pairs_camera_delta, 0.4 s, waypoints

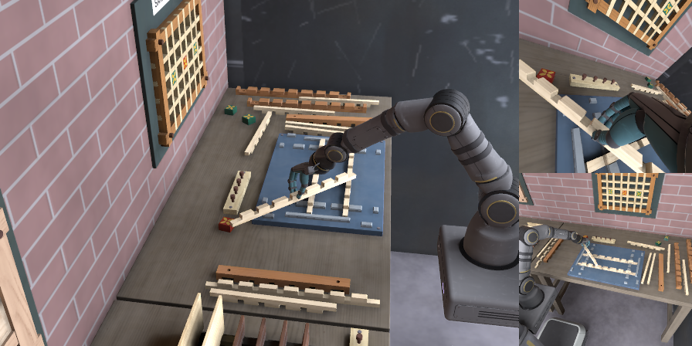R 106 57 1769, -18 90 41, -56 -43 70, 12, tips 13 27 105, 18 51 105, 3 51 106. Base. Camera 1072, -2 -84 -54

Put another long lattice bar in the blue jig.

position x=+84 y=-71 z=+99 rotation rx=-0.8 ry=-25.2 rz=-15.4 grip=-12 thumb thumb_x=+0 thumb_y=+3 thumb_z=-1 index index_x=+0 index_y=-1 index_z=+0 middle middle_x=+0 middle_y=-2 middle_z=-1 | base forward=+0 left=+0 turn_left=+0.0
